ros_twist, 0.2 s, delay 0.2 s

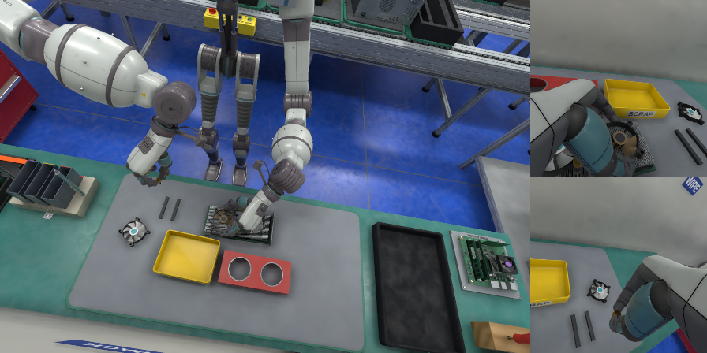R 617 -74 189, 0 0 -100, 72 -69 0, 0, tips 21 43 153, 24 72 155, 9 56 79. L 657 130 49, 1 -70 -71, -100 -2 1, 42, tips 22 -14 153, 22 -100 155, 9 -54 90. Camera 941 196 888, -49 4 -87, -13 98 12

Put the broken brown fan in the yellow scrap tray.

right_twist: {linear: {x: 0.000, y: 0.000, z: 0.000}, angular: {x: 0.00, y: 0.00, z: 0.00}}
right_gripper: {position: 0.000}
right_thumb: {thumb_x: 0.000, thumb_y: 0.000, thumb_z: 0.000}
right_index: {index_x: 0.000, index_y: 0.000, index_z: 0.000}
right_middle: {middle_x: 0.000, middle_y: 0.000, middle_z: 0.000}
left_twist: {linear: {x: 0.065, y: -0.046, z: 0.091}, angular: {x: 0.00, y: -0.01, z: 0.50}}
left_gripper: {position: 0.027}
left_thumb: {thumb_x: 0.000, thumb_y: 0.000, thumb_z: 0.000}
left_index: {index_x: 0.000, index_y: 0.000, index_z: 0.000}
left_middle: {middle_x: 0.000, middle_y: 0.001, middle_z: -0.011}
